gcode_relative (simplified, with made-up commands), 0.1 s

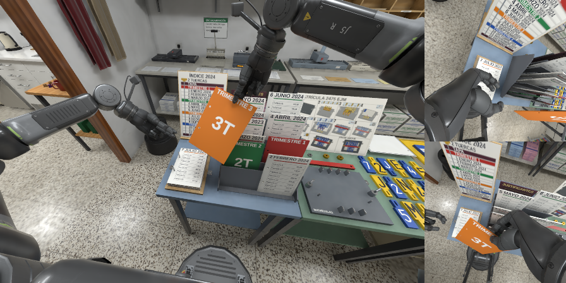R 483 -2 381, -46 41 -79, 82 -16 -55, 0, tips 15 42 124, 23 54 125, 6 53 125, -11 42 56, -22 42 51. L 456 226 241, -23 -91 -34, -59 -15 80, 34, tips 15 -22 124, 24 -71 126, 6 -71 125, -10 -40 66, -21 -39 59. Base. Head 8 45. Camera 74 14 601, 70 10 -71, 14 -99 0

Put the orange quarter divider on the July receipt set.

T1 G91 G1 X-5.4 Y11.9 Z-6.8 A1.0 B1.5 C-0.5 S0.0
T2 G91 G1 X-0.2 Y-6.9 Z11.5 A-1.4 B-2.5 C-2.6 S33.7
